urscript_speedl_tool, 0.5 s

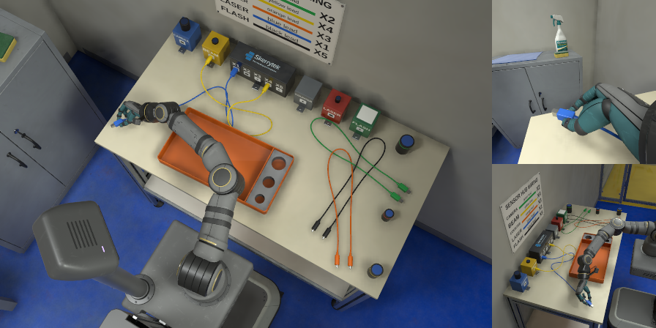R -471 1570 723, -66 67 -34, -46 0 89, 4, tips 13 27 104, 14 49 105, 5 37 56. Base. Camera 1619, -3 94 34, 100 3 0

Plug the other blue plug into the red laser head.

speedl(in_tool([0.024, -0.012, -0.053, -0.02, 0.01, 0.04]), a=5)
rq_move(255)
set_thumb([0.000, 0.000, 0.000])
set_index([0.000, 0.000, 0.000])
set_middle([0.000, 0.000, -0.004])
set_base([0.000, 0.000, 0.000])
